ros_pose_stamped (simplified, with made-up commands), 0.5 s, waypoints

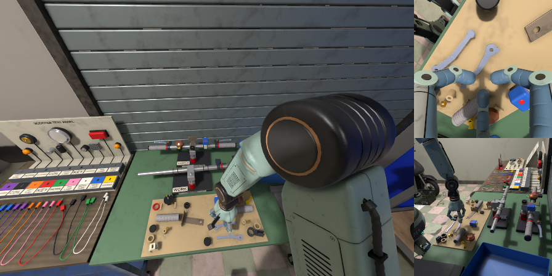R 299 124 55, -2 -1 -100, 96 28 -2, 25, tips 0 -20 133, 18 10 133, -17 10 133. Base. Camera 58 207 740, 77 -2 -64, -3 -100 0
pose: {position: {x: 0.2986, y: 0.1243, z: 0.0550}, orientation: {x: -0.602, y: -0.799, z: 0.009, w: 0.008}}
gripper: {position: 0.0249}
thumb: {thumb_x: 0.0000, thumb_y: -0.0204, thumb_z: 0.1328}
index: {index_x: 0.0180, index_y: 0.0101, index_z: 0.1325}
middle: {middle_x: -0.0175, middle_y: 0.0104, middle_z: 0.1327}
base: {forward: 0.0000, left: 0.0000, turn_left: 0.000}

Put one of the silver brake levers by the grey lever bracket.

pose: {position: {x: 0.2965, y: 0.1263, z: 0.0080}, orientation: {x: -0.602, y: -0.799, z: 0.009, w: 0.007}}
gripper: {position: 0.0248}
thumb: {thumb_x: 0.0000, thumb_y: -0.0208, thumb_z: 0.1331}
index: {index_x: 0.0183, index_y: 0.0102, index_z: 0.1327}
middle: {middle_x: -0.0183, middle_y: 0.0102, middle_z: 0.1326}
